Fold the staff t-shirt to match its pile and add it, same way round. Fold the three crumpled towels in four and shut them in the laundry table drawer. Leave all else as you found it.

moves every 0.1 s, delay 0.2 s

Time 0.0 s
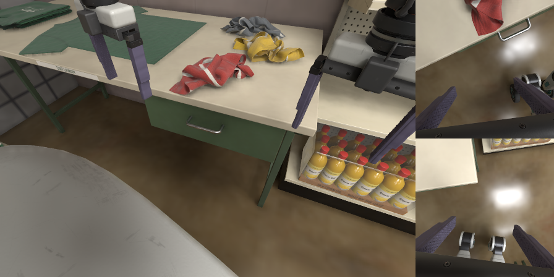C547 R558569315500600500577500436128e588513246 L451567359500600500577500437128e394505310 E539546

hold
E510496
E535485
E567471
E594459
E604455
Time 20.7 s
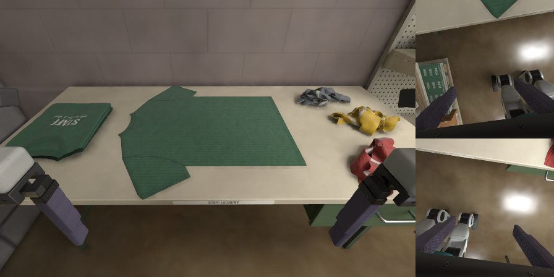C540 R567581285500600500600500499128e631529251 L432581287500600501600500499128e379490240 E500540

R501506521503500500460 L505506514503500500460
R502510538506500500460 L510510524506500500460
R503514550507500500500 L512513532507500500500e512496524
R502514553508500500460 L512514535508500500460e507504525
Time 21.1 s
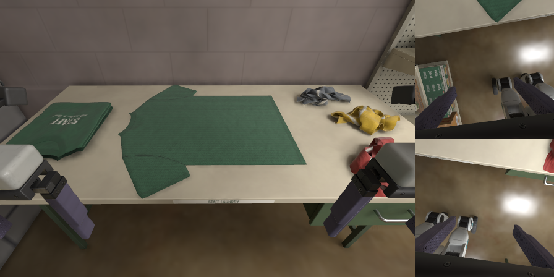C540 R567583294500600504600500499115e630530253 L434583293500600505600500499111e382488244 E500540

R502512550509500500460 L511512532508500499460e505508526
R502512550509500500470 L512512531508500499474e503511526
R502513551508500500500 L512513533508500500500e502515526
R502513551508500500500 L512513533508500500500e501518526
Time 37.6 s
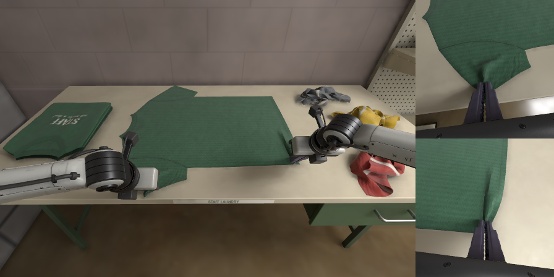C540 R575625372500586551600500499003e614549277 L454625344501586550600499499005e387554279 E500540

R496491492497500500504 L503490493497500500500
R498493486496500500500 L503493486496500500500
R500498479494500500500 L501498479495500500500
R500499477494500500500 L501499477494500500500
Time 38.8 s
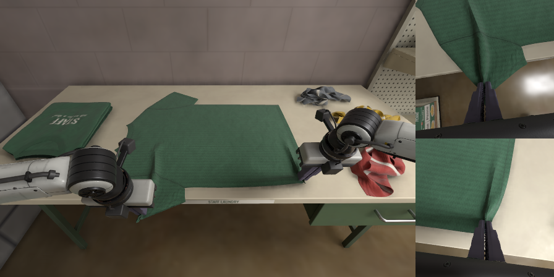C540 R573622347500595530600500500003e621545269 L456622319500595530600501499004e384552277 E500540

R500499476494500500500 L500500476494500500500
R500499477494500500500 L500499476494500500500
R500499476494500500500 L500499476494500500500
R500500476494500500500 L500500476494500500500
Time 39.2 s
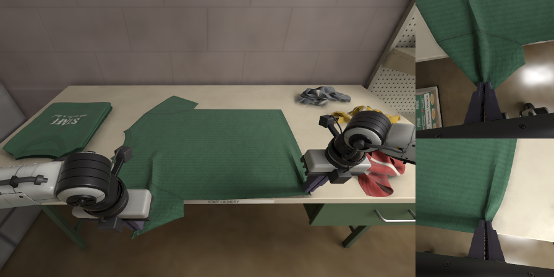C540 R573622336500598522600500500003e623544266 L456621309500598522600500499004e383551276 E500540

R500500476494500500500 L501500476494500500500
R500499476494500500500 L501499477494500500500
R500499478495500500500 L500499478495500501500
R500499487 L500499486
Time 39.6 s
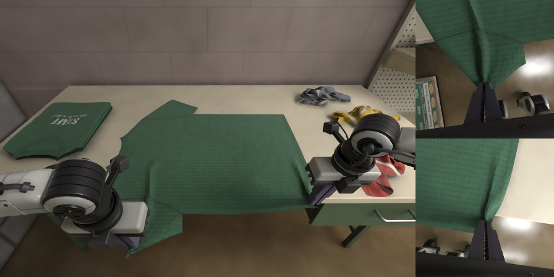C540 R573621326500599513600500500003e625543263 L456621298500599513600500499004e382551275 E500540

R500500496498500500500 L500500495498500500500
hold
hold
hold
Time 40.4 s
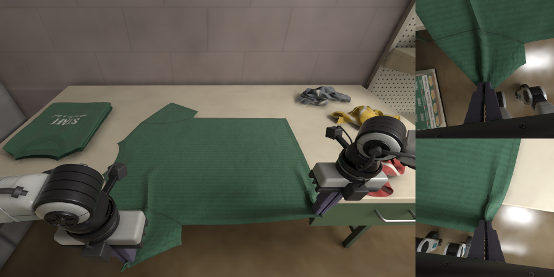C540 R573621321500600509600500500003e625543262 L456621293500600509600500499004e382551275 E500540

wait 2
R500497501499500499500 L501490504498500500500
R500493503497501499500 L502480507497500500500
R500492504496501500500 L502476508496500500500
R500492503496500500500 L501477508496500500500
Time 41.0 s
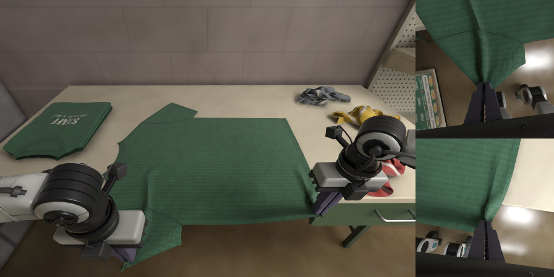C540 R573620321500600508600500500003e625543264 L456618295500600508600500500004e382549276 E500540

R501492503496500500500 L501477508496500500500
R500492504496500500500 L501477509496500500500
R500492506496500500500 L501478512496500500500e505487507
R500492507495500499500e491494513 L500478516495500500500
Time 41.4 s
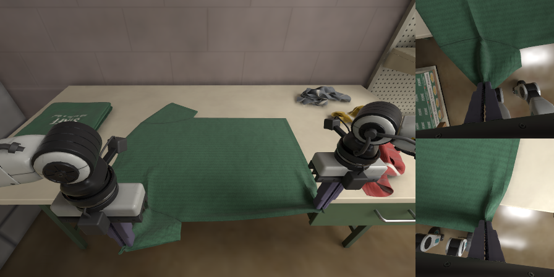C540 R573617323500600501600500500003e623542267 L457607298500600502600500500004e384545279 E500540

R500492508495500499500 L500479517495500500500
R500491508495500500500 L500479517495500500500
R500491507495500500500 L500478517495500500500
R500492508495500500500 L500479517495500500500
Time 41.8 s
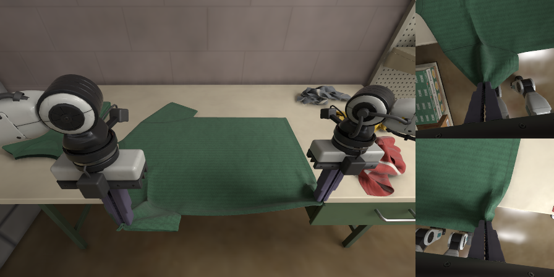C540 R573612326501600494600499500003e619539272 L457597305500600494600500500004e388539282 E500540

R500493510495500500500 L500482519495500500500
R500494510495500500500 L500485522496500500500
R500495511496500499500 L500487523496500500500e512480508
R500495511496500499500 L500487523496500501500e514474508
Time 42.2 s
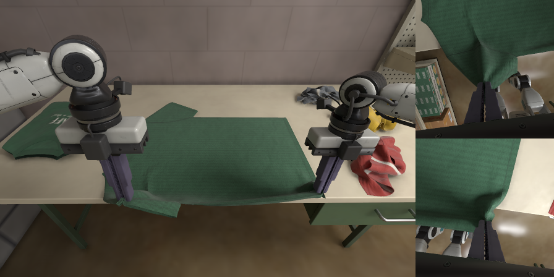C540 R573609330500599486600500500003e614538278 L457588313501599486600499500004e393536287 E500540

R500495510496500500500 L499486524496500501500e516478508
R500495511496500500500 L500488524496500500500e517483508
R500496512495500500500 L500490526496500500500e521483509
R500498512495500500500 L499494527496500500500e525487511
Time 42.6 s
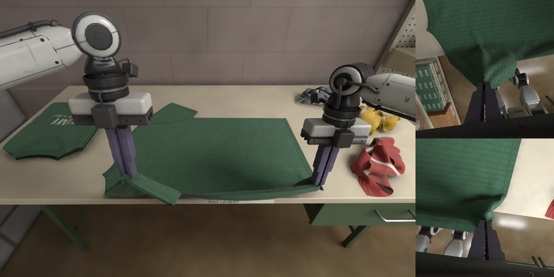C540 R573607335500598479600500500003e607537283 L457583324500598479600500500004e401527291 E500540

R500499513495500499500 L500495528496500500500e528490511
R500498514495500499500 L500495529496500500500e533493512
R500499513496500499500 L499495529496500501500
R501499512496500500500 L500496527496500501500
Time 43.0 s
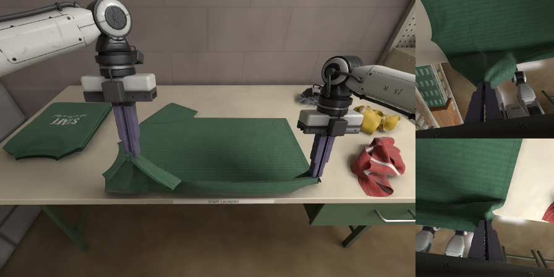C540 R573606339500596472600500500003e600538288 L457580334501596472600499500004e410523294 E500540

R501499507497500500500 L500498517
R500500503
L499500500500499500500
hold
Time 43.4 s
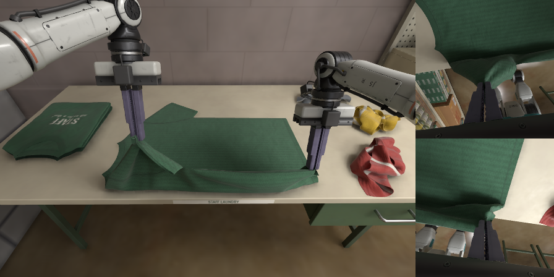C540 R573605344500594466600500500003e589538294 L457578344500594467600500499004e426523299 E500540

hold
hold
hold
hold
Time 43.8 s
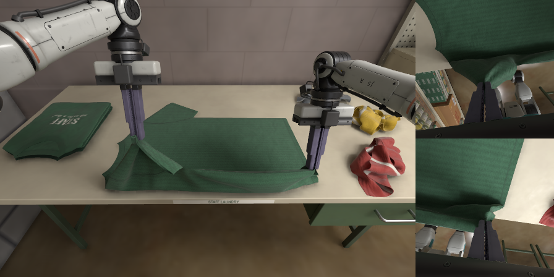C540 R573605344500594466600500500003e590538294 L457578344500594466600500500004e426523299 E500540

R500500499
R500500498 L500500499 B501500500
R500500498 L500500498 B502500500
R500500497 L500500497 B503500500
R500500496 L499500496 B504500500
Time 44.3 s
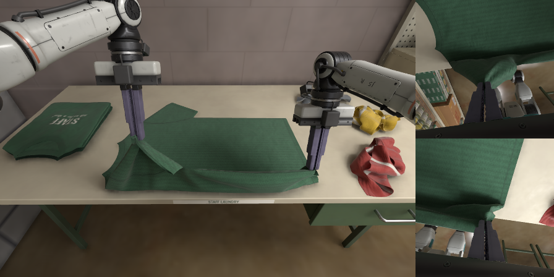C540 R573605344500594466600499500003e590538294 L457578344500594466600500500004e426523299 E500540

R500500495 L500500495 B505500500
R500500494 L500500494 B506500500
R500500493 L500500493 B507500500
R500500493 L500500492 B507500500
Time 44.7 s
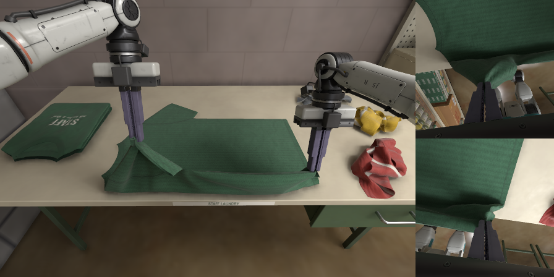C540 R573605342501594466600499500003e594538293 L457578342500594467600500500004e422523299 E500540

R499500492 L500500492 B508500500
R500500491 L500499491 B509500500
R500500490 L500500490 B510500500
R500500489 L500500490 B510500500
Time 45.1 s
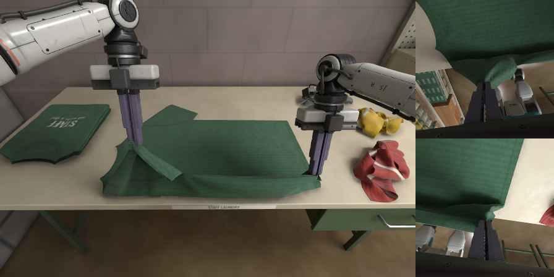C540 R573605338501594467600499500003e598538291 L457578339500594467600500500004e418523298 E500540

R500500488 L500500489 B511500500
R500500488 L500500487 B512500500
R500500488 L500500487e488498495 B512500500
R500500487 L500500487e489497495 B513500500
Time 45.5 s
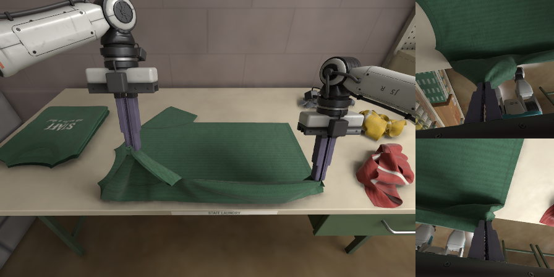C540 R573605333501594467600499500003e603538288 L457578334500594467600500500004e412523296 E500540

R500499485 L500500486e489498495 B514500500
R500500485 L500500485 B514500500
R500500485 L499500485 B514500500
R500500484 L500499485 B515500500
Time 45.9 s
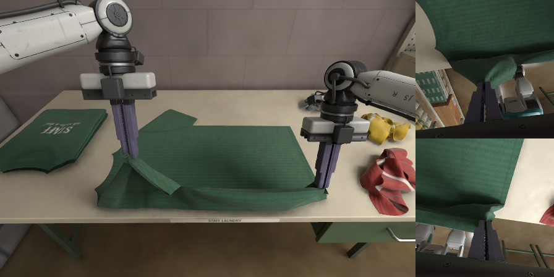C540 R573605327501594467600499500003e608538284 L457579328500594467600500500004e407523294 E500540

R500500485 L500499485 B516500500
R500500485499501500500 L500500484 B516500500
R500500483 L500500483 B516500501
R500500482 L500499483 B516500501
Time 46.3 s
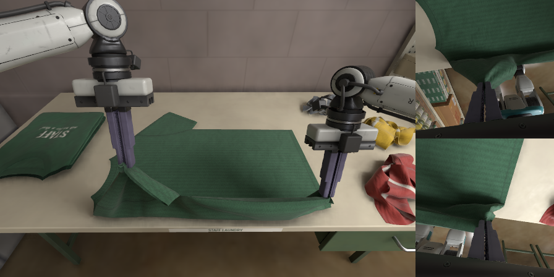C540 R572606321500594467600499500003e612538280 L457579321500594467600500500004e402523292 E500540

R500500483 L500500483 B516500500
R500500483 L500500483 B517500500
R501500483 L500500482 B517500500
R500500483 L500500483e492497494 B517500500
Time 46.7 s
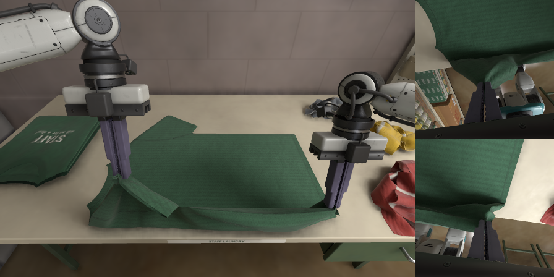C540 R572606313500594466600499499003e617539275 L457579313500594467600500500004e398523289 E500540

R500500482 L500500482 B517500500
R500500482 L500500482 B517500500
R500500483 L500500483 B517500500
R500500483 L500500483 B517500500
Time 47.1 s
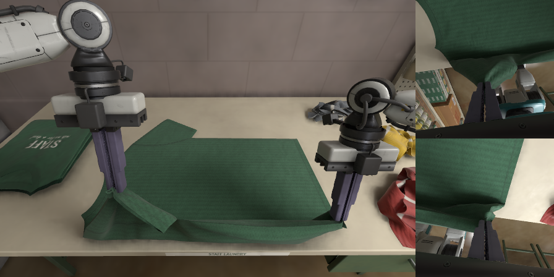C540 R573606305500594466600499499003e621539271 L457579305500594467600500500004e394522286 E500540

R500500483 L500499483 B517500500
R500500483 L500499483 B517500500
R500500483 L500500483 B516500500
R500500483 L500500484 B516500500
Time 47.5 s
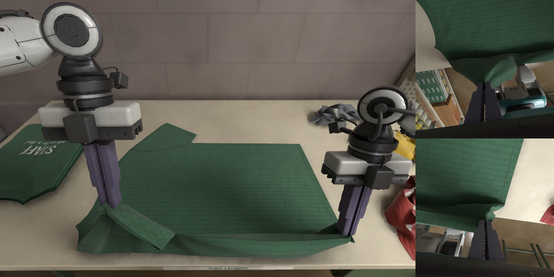C540 R572606298500594466600499499003e624539266 L457578298500594467600500500004e391523284 E500540

R500499484 L500500484 B516500500
R500499485 L500500484 B515500500
R500500485 L500500485 B515500500
R500500485 L499500485 B514500500
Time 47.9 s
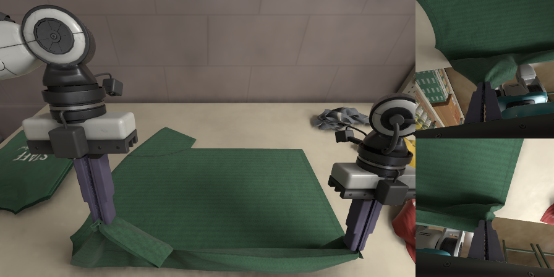C540 R572605291500594466600499499003e626539262 L457578291501594467600499500004e389523282 E500540

R500500486 L500500486e496496495 B514500500
R500500486 L500500486 B513500500
R500500487e504496493 L500500487 B513500500
R500500487 L500499488 B512500500
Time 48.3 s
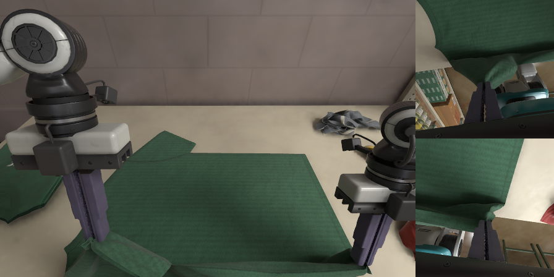C540 R572605284500594466600499499003e629539257 L457578284501594467600500500004e386522280 E500540

R500500488 L500499488 B512500500
R500500489 L500500488 B511500500
R500500490 L500500490 B510500500
R500500490 L500500491 B509500500
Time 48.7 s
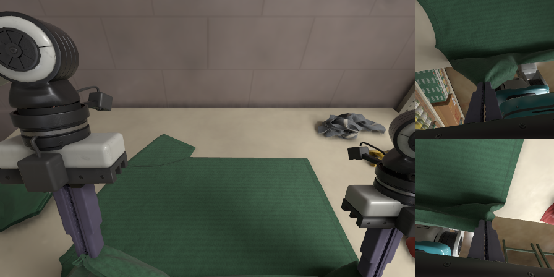C540 R572605278500594466600499499003e630538254 L456578279501594467600499500004e385521278 E500540

R500500491 L500500491 B508500500
R501500492 L500500492 B508500500
R500500493 L500500493 B507500500
R500500494 L500500494 B506500500
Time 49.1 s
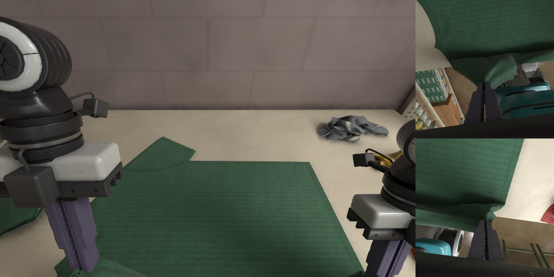C540 R572605274500594466600499499003e631538251 L456578275501594467600500500004e384521277 E500540

R500500495 L500500494 B505500501
R500500495 L500500495 B505500500
R500500496 L500500497 B504500500
R500500497 L500500498 B503500500
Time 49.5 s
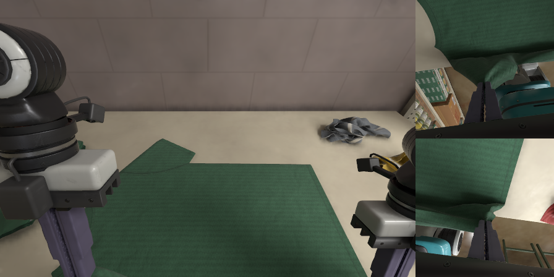C540 R572605272500594466600499499003e632538249 L456578272500594466600500500004e383521276 E500540

L500499498
hold
hold
hold
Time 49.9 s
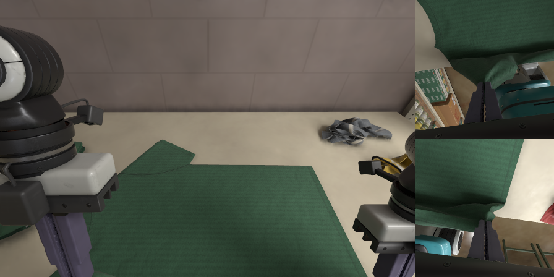C540 R572605271500594466600499499003e632538249 L456578271501594466600499500004e383521276 E500540

hold
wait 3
E500511
E500536
E500566
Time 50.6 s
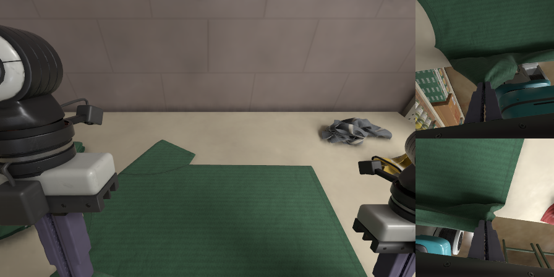C541 R572605271500594466600499499003e632538249 L456578271501594466600499500004e383521276 E500540

E500587
E500587
E500565
hold
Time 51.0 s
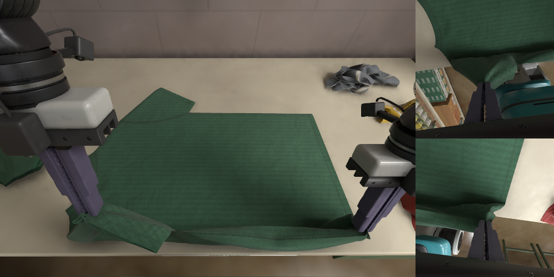C559 R572599275500594466600499499003e632532253 L456572276501594466600499500004e383515281 E500559

hold
hold
hold
hold
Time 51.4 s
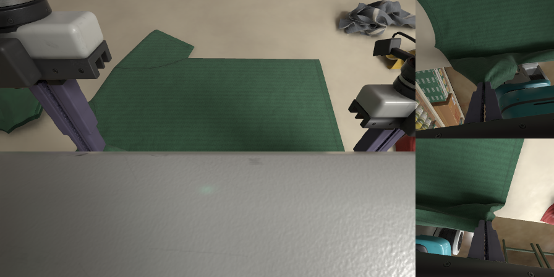C566 R572597278500594466600499499003e632530256 L456570278501594466600499500004e383513283 E500566

hold
L500500501
R500500504497500500500 L500502509497500500500
R500501508494500500500 L499504517495500500500
R500502509492500500500 L499505521494500500500
R500501509493500500500 L499505521495501501500
R501500509493500500500 L499505521495501501500
